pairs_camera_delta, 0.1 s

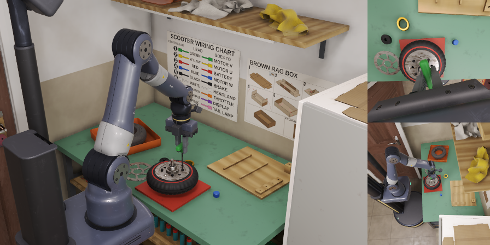R -7 99 1742, 1 89 46, 87 22 -45, 15. Base. Camera 1060, -1 -89 -45

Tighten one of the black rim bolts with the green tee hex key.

position x=+0 y=+1 z=+1 rotation rx=+0.2 ry=+25.8 rz=+13.2 grip=-15 | base forward=+0 left=+0 turn_left=+0.0
